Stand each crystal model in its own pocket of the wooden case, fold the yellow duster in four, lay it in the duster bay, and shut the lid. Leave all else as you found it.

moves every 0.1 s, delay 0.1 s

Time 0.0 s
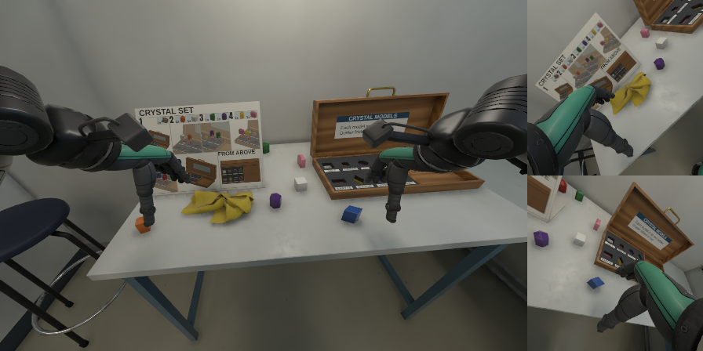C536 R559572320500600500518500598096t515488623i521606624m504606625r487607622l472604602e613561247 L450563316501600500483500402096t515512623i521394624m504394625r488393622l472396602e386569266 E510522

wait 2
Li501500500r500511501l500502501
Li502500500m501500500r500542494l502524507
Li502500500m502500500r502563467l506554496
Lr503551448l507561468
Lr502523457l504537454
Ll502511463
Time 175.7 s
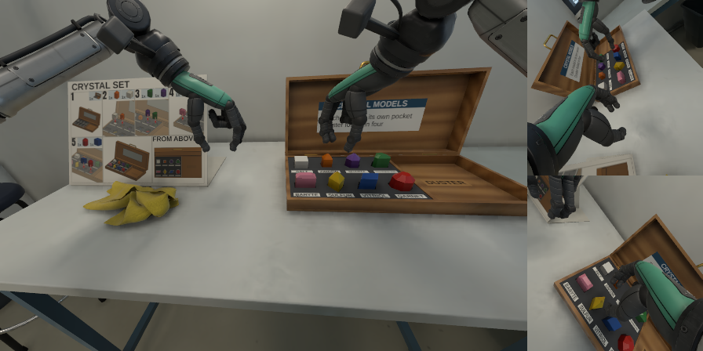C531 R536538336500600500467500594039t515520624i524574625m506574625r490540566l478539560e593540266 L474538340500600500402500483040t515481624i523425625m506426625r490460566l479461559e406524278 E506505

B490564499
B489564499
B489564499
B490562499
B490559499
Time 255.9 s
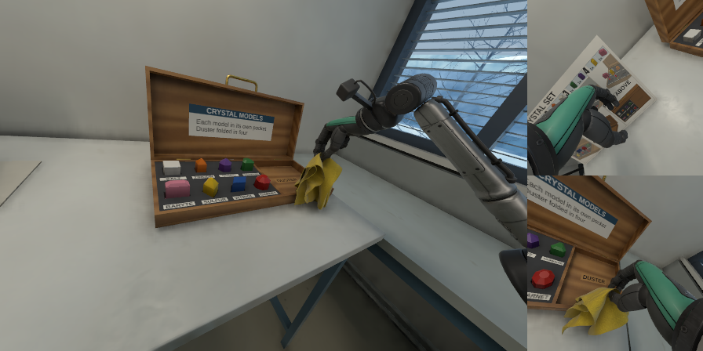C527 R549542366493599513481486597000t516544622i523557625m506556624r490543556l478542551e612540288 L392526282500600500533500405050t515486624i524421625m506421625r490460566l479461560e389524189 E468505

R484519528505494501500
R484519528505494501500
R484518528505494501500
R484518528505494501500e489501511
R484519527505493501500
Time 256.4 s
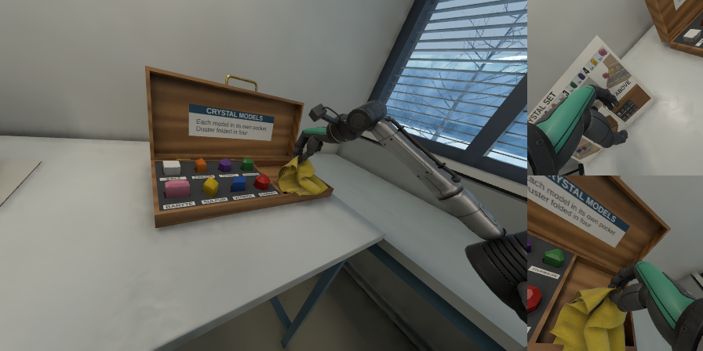C527 R540552382490598519471479593000t516544622i523557625m506556624r490543556l478542551e606542294 L392526282500600500533500405050t515486624i524421625m506421625r490460566l479461560e389524189 E468505

R486517525505492501500
R488517522506492501500
R490514518507492501500
R492512513507492501500
R495509509505494501500
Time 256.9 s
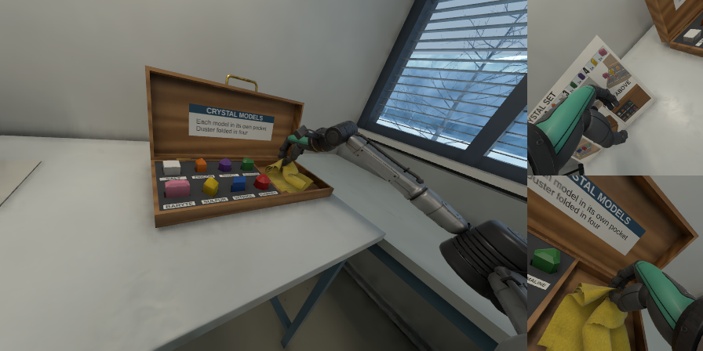C527 R533562394485595527458469585000t516544622i523557625m506556624r490543556l478542551e602545297 L392526282500600500533500405050t515486624i524421625m506421625r490460566l479461560e389524189 E468505

R498505506503497500500
R499502503502498500500
hold
hold
hold
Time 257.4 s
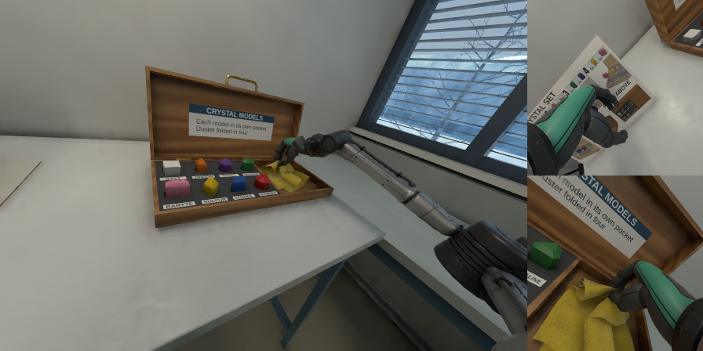C527 R531564397483594530454466582000t516544622i523557625m506556624r490543556l478542551e602545298 L392526282500600500533500405050t515486624i524421625m506421625r490460566l479461560e389524189 E468505

hold
R501494498499500500500
R502488495
R504478491498499498500
R506470488497498497500
R508464486496497497500
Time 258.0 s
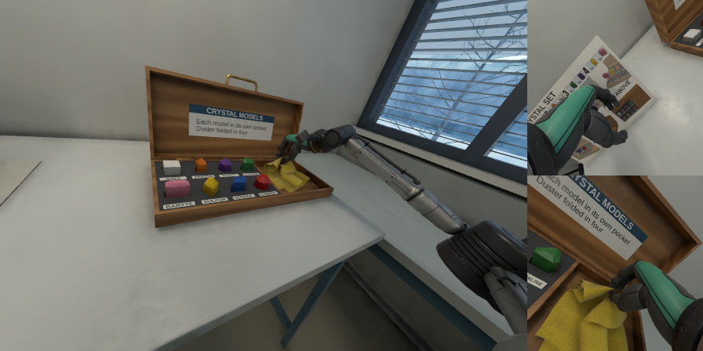C527 R533557394485595528452468582000t516544622i523557625m506556624r490543556l478542551e602543297 L392526282500600500533500405050t515486624i524421625m506421625r490460566l479461560e389524189 E468505

R509463484496497497500
R511463481495497496500
R513463477495498496500
R514463474495498496500
R515465473494497496500e500486499
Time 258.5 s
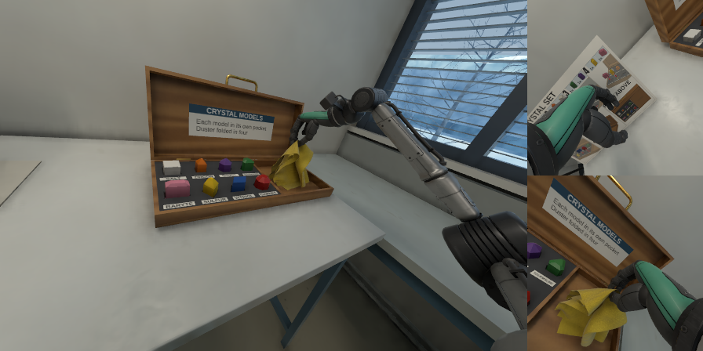C527 R539537383489598519447478582000t516544622i523557625m506556624r490543556l478542551e601538298 L392526282500600500533500405050t515486624i524421625m506421625r490460566l479461560e389524189 E468505

R517470471495497497500
R518476469496498497500
R519484467496498497500
R520490466497498498500
R519494467497498498500
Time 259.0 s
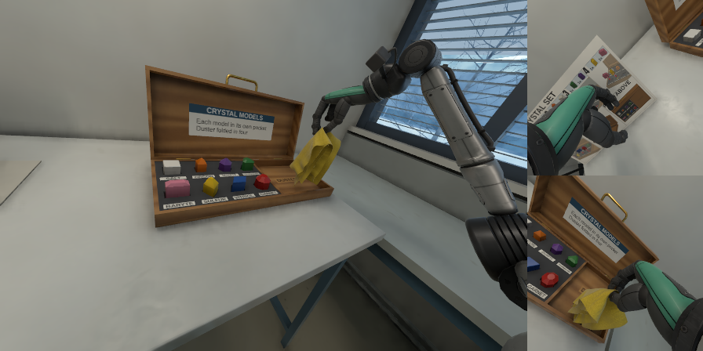C527 R547525368494599511443487581000t516544622i523557625m506556624r490543556l478542551e605535295 L392526282500600500533500405050t515486624i524421625m506421625r490460566l479461560e389524189 E468505

R517496470497498499500
R512497478498499499500
R508498486
R504499493
R501500498499499500500
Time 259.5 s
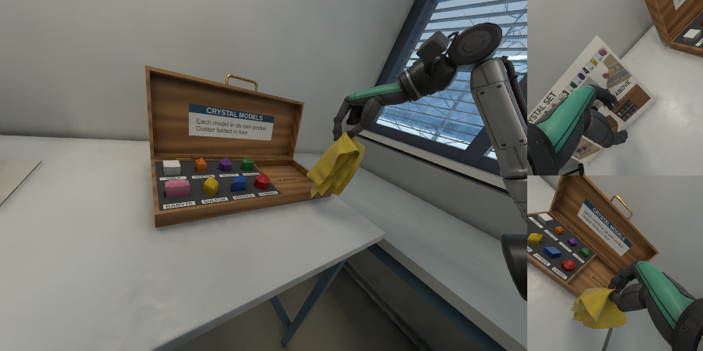C527 R555522354496600508440491580000t516544622i523557625m506556624r490543556l478542551e612536288 L392526282500600500533500405050t515486624i524421625m506421625r490460566l479461560e389524189 E468505

R500500500
hold
hold
hold
hold
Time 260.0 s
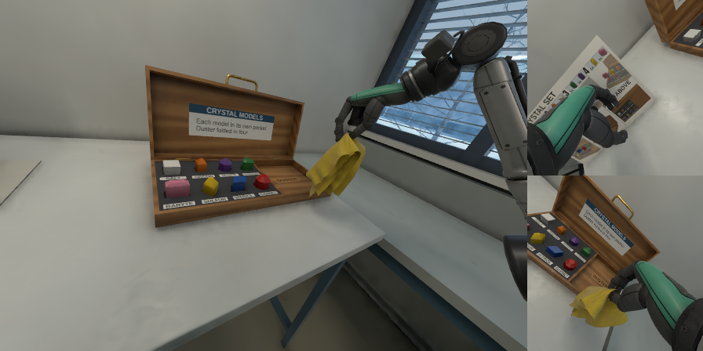C527 R555523354496600507440491579000t516544622i523557625m506556624r490543556l478542551e612536288 L392526282500600500533500405050t515486624i524421625m506421625r490460566l479461560e389524189 E468505

hold
hold
hold
hold
hold
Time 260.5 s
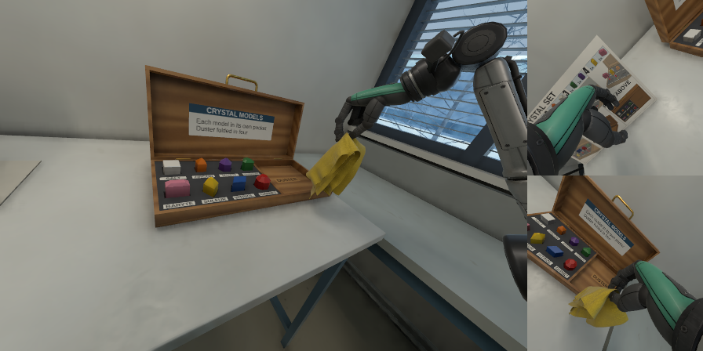C527 R555523354496600507440491579000t516544622i523557625m506556624r490543556l478542551e612536288 L392526282500600500533500405050t515486624i524421625m506421625r490460566l479461560e389524189 E468505

hold
hold
hold
hold
hold
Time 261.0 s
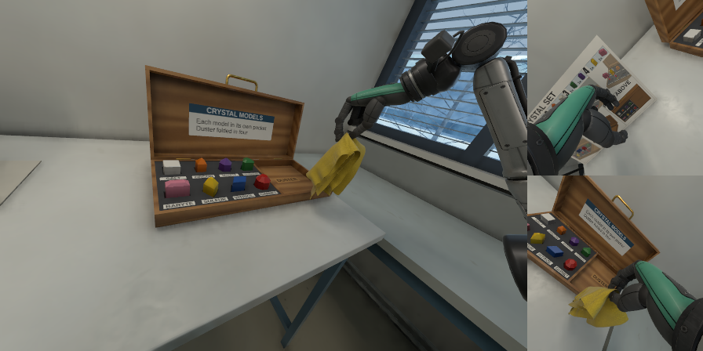C527 R555523354496600507440491579000t516544622i523557625m506556624r490543556l478542551e612536288 L392526282500600500533500405050t515486624i524421625m506421625r490460566l479461560e389524189 E468505

hold
hold
hold
hold
hold
